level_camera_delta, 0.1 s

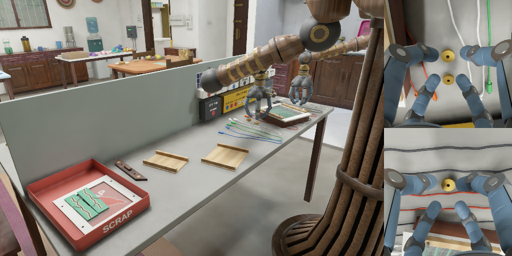R 708 538 1660, 1 100 0, -3 0 -100, 47, tips 0 -37 179, 30 0 179, 0 30 179, -30 0 179. L 370 536 1426, 0 100 0, -20 0 -98, 52, tips 0 39 179, 33 0 180, 0 -33 179, -33 0 179. Base. Camera 1397, -1 39 92, 100 3 0

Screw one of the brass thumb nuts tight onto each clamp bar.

R500502500500499500491t500502499i495500498m500494498r506500498 L501504500501497500491t500498499i493500498m500506498r507500498 B500500500
